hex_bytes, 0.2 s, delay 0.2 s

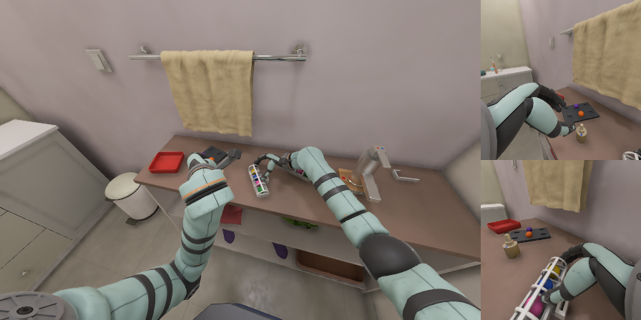R 46 488 424, -68 71 -18, -25 1 97, 63, tips 12 2 105, 18 77 106, 3 78 105. L -103 326 323, 25 70 67, 86 16 -48, 30, tips 12 -18 104, 18 -60 105, 3 -60 105. Base. Camera 520, -4 71 71, 100 6 0

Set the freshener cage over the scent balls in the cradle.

8008008008008008003008017AC7FE7FF8427FE80282F800800800800800800800A38800800800800800800800800800800800800
